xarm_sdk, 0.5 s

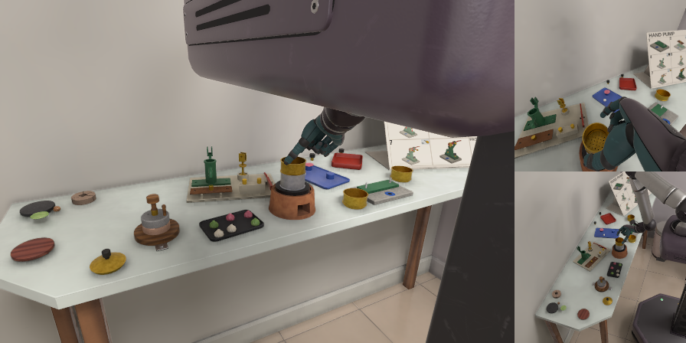R 427 -122 140, 48 39 -79, 64 -77 0, 50, tips 15 2 125, 15 91 126, 6 44 70, -10 41 61, -22 40 55. Base. Camera -145 239 352, 85 -39 -36, -42 -91 0
arm.set_servo_cartesian([427.2, -121.7, 139.5, 179.8, -38.2, 39.5])
arm.set_gripper_position(445)
arm.move_thumb(15.0, 2.3, 124.6)
arm.move_index(14.9, 90.6, 125.8)
arm.move_middle(6.1, 44.5, 69.6)
arm.move_ring(-9.9, 40.9, 60.5)
arm.move_little(-21.8, 40.0, 55.3)
base.move(0.0, 0.0, 0.0)

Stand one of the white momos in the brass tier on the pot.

arm.set_servo_cartesian([404.9, -139.4, 167.2, 179.9, -38.3, 39.5])
arm.set_gripper_position(434)
arm.move_thumb(15.0, 3.6, 124.7)
arm.move_index(15.0, 91.7, 125.7)
arm.move_middle(6.0, 43.4, 74.3)
arm.move_ring(-9.9, 40.8, 64.2)
arm.move_little(-20.8, 39.1, 59.3)
